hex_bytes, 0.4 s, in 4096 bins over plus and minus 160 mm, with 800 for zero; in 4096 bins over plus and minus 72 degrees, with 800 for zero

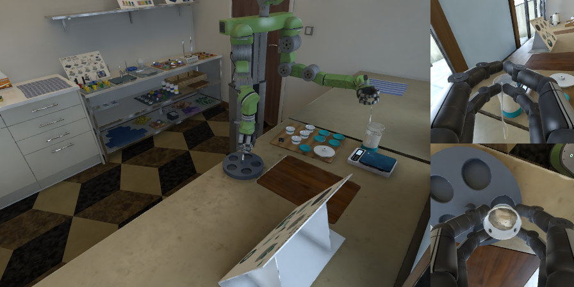R 127 678 1024, 0 100 0, 44 0 90, 32, tips 18 -23 146, 18 24 146, -18 24 146, -18 -24 146. L 783 542 1217, -25 0 -97, -94 26 24, 0, tips 18 7 146, 18 -6 146, -18 -7 146, -18 8 147. Base. Camera 759, -2 54 84, 100 5 0

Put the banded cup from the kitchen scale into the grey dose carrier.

7F780195780F80380ADE6800800800800800800800800800800800800800800800800800800FFF800800800800800800800800800800800800800800800
